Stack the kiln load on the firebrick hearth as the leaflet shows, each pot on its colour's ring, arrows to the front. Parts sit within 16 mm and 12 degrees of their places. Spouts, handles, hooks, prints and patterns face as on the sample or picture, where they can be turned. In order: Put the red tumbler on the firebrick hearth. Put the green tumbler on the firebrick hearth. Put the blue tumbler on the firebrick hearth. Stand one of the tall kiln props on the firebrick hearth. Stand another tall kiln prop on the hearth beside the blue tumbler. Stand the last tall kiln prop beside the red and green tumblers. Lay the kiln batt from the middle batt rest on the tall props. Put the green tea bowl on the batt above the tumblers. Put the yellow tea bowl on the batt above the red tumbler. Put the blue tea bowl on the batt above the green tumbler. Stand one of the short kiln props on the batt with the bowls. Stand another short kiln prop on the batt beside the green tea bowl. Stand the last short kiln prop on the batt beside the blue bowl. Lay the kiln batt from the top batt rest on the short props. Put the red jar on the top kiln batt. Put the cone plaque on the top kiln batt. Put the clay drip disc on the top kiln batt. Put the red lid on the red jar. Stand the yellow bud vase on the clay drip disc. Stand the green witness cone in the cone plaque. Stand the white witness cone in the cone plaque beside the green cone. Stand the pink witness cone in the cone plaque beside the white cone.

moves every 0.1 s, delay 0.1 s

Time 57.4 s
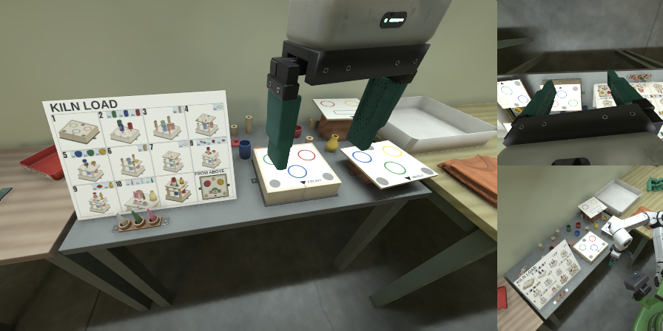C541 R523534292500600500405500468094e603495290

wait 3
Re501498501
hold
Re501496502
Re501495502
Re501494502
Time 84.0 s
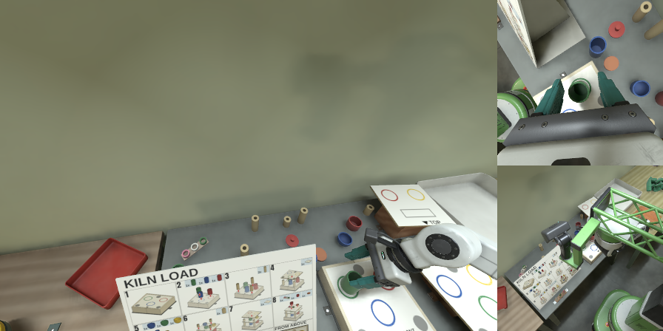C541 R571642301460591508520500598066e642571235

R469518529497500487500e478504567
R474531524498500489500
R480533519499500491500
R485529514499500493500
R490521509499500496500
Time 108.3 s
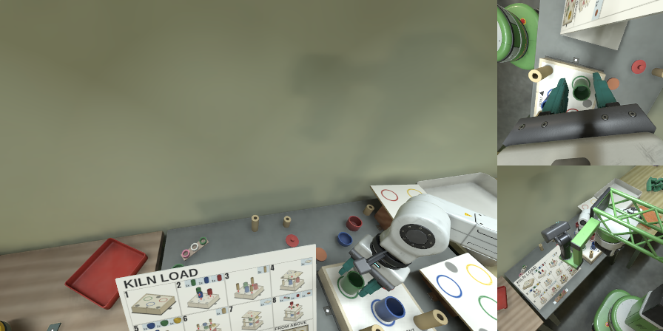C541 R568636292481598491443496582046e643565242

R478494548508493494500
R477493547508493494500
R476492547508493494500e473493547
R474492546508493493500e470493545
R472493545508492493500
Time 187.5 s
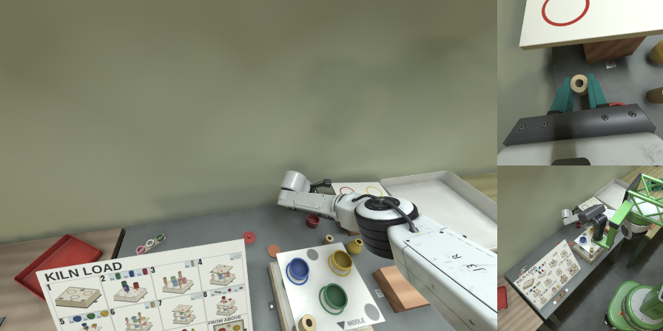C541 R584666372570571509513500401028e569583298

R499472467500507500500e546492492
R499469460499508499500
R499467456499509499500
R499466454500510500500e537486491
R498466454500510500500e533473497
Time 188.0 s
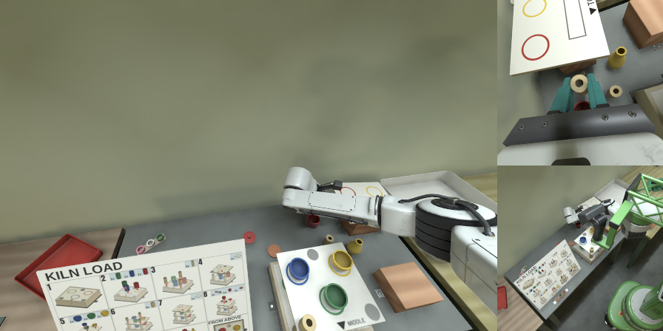C541 R583649350570571499498501400028e597576292

R498466453499510500500e528465501
R498466452498510500500e524461503
R499467452498511500500e521458503
R498469451499511500500e516455504
R497471449499511500500e512452504
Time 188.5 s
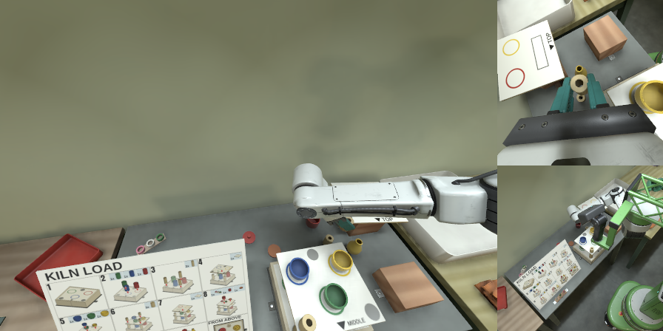C541 R582631325569571487480501402028e610555293

R497475447499511500500e507453504
R497483445499512500500e504456503
R497491443499513500500e498459505
R497501442499513500500
R496509443499512500500e502493500
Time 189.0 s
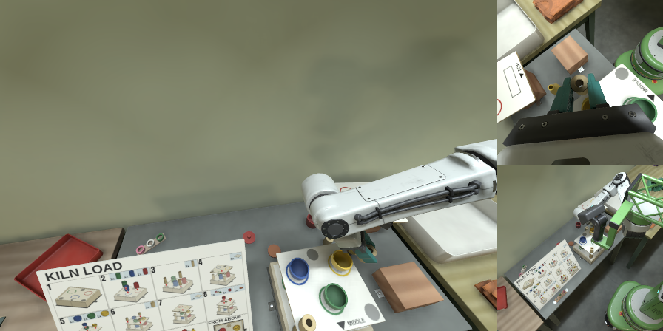C541 R581624296565571473461501408028e613535294

R497514448499511500500
R497514457499509500500
R498512469499507500500
R498508481499505500500
R498504491
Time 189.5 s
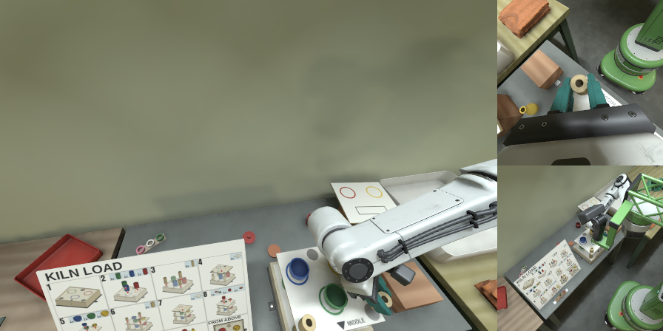C541 R579630276560571463448500415028e615540293

hold
R500500499
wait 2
R500503501
R501506501
R501508500
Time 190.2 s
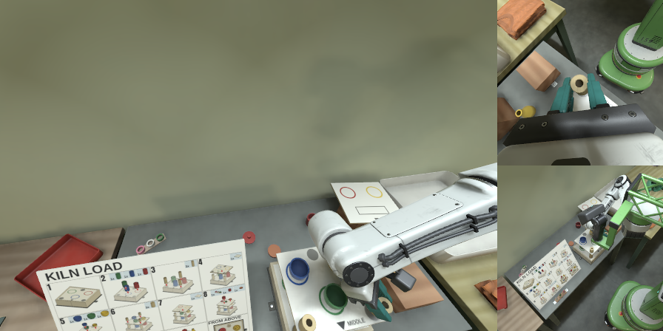C541 R579631275560571462447500415028e615541292

R500509500
R499508500
R500505500501500500518
R500502500
R500501500500500500500
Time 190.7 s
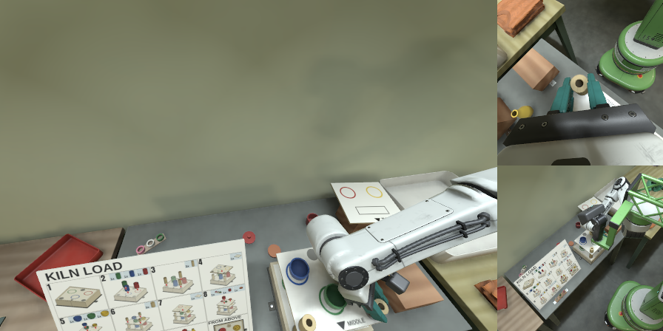C541 R579636275560571463447500415028e614544293

hold
hold
hold
hold
hold
R500491500
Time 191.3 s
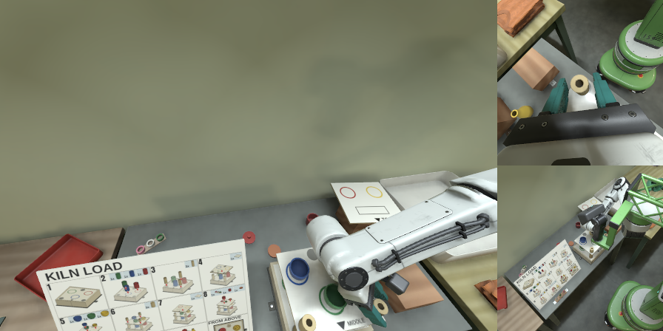C541 R579636275560571463447500415046e614544293

R500483500
R500476504
R501473511501499501500
R501481527502498503500
R502492542502496505500
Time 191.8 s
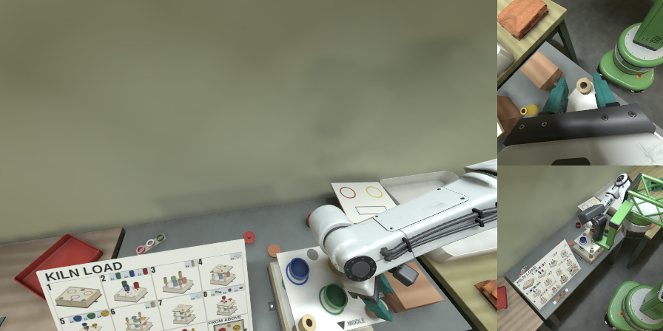C541 R580626279560572464448500414046e616535292

R502501551502496506500e499491501
R502505554503496506500e496496503
R502506555504495506500
R501508554504495506500
R502513552504495506500
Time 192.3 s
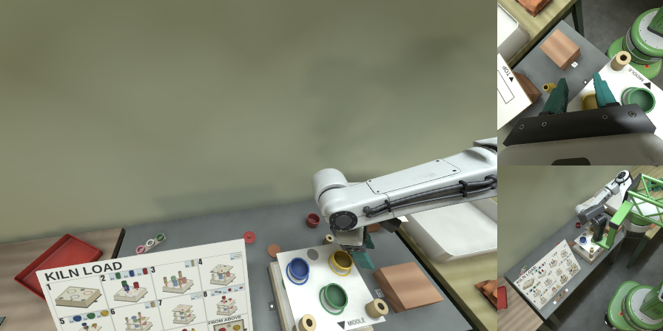C541 R580626307554580472455499411046e614533293

R501520550503495506500
R501529545503496505500e486518509
R501537539503497504500
R501544529503497503500
R500549519502498503500
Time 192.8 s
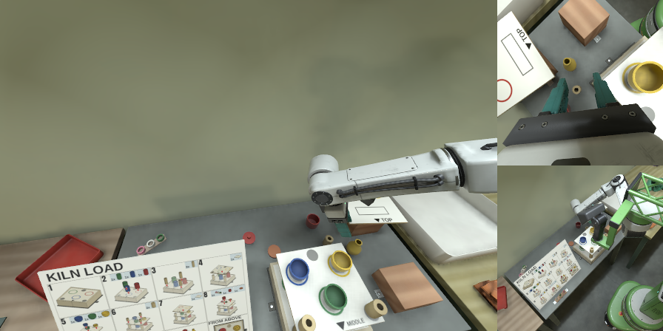C541 R581642331548586479461499408046e607546297

R499546510
R500540502501499500500e488526502
R500528499
R500517499
hold
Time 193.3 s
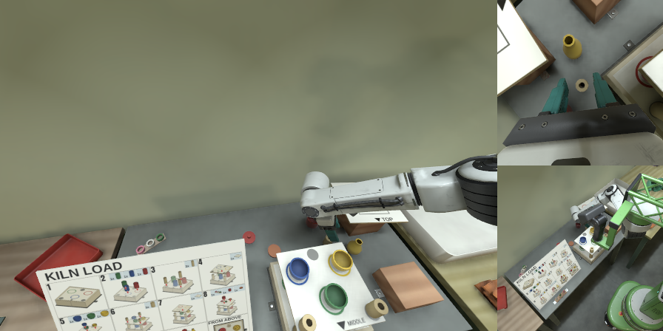C541 R581661335547586481463500407046e602557298

R499503499
hold
hold
R500507500e500511496
R500516501e498522493
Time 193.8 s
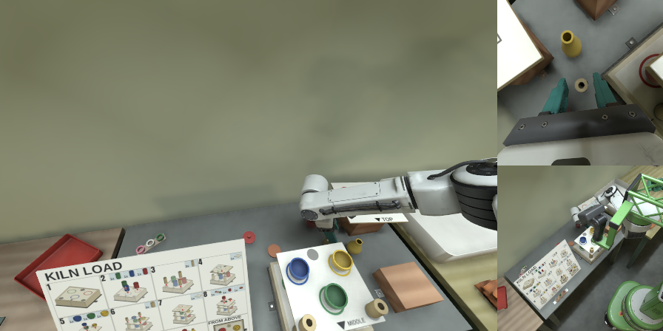C541 R581662335547587482463500407046e602560297

R500525500e493524495
R500528500500500500478e489522497
R500523500
R500515500
R500507500
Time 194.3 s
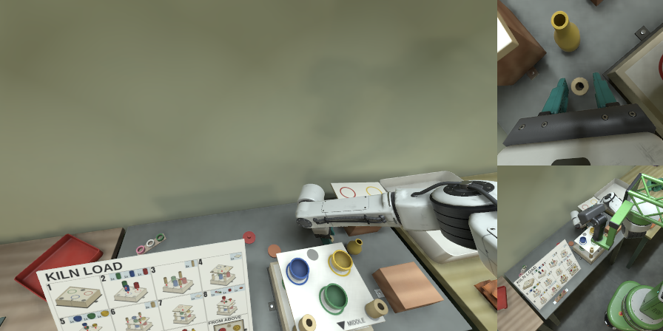C541 R581675335546587481463500407046e597571295

hold
hold
hold
hold
hold
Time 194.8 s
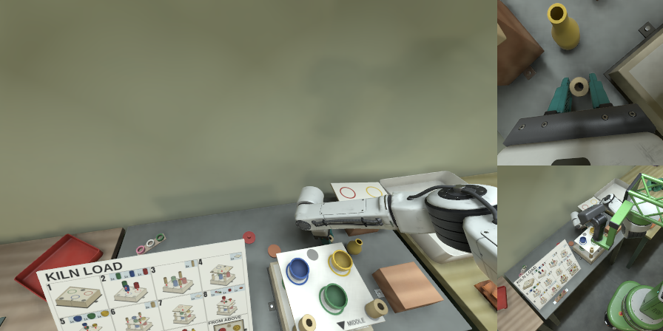C541 R581676335546587482463500407029e597571295

R500492500
R500481500500500500495
R500466500
R499454499e517470503
R497448497500498500500e518463503
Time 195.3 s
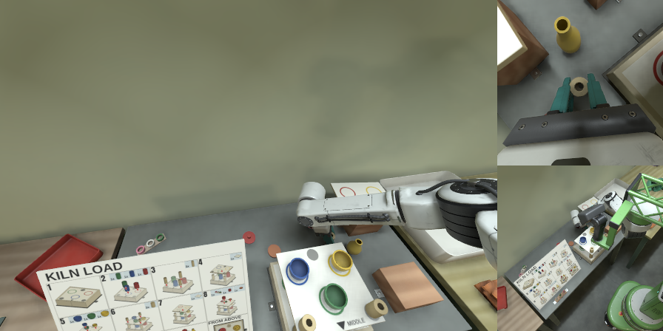C541 R581669335546587482463500407029e601566295

R493447493499496500500e516465501
R487450487499493500500e513467500
R480454483500490500500e507469502
R474461477499487500500
R470467473499485500500
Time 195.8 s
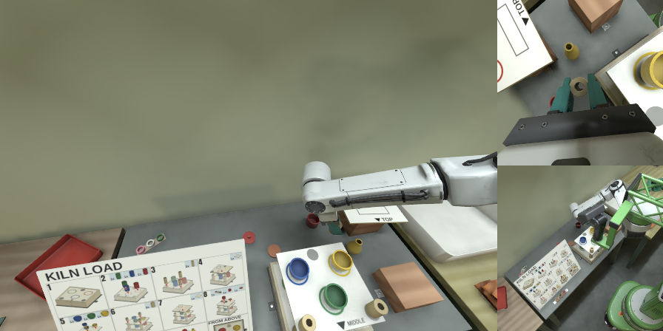C541 R574639329548587489476501403029e609545296

R467479470500483500500
R465489470500482500500
R467498472499483499500e480500512
R473503476499486500500
R481504483500490500500
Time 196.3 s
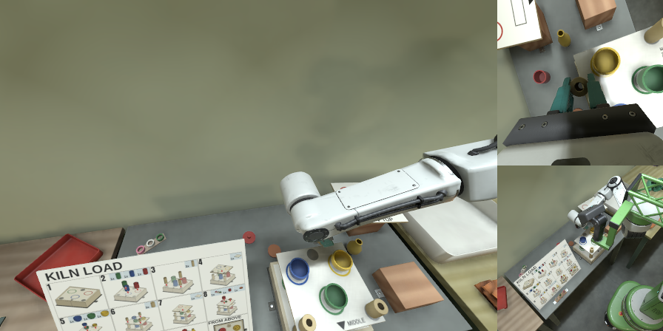C541 R556632313550586503507500400029e602542301

R489504490500494500500
R494502495
hold
hold
hold
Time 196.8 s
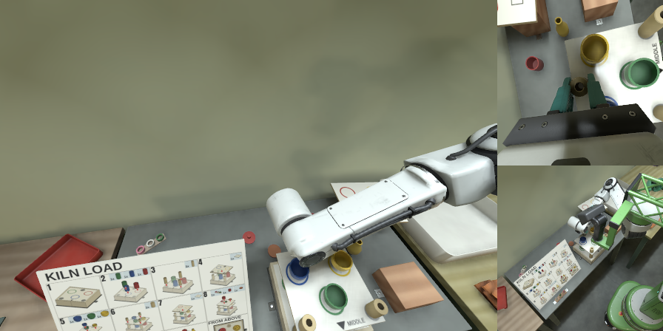C541 R552633309550587507514500401029e600544302

R500504501
R500508501
R500510501
R500509500
R500507500
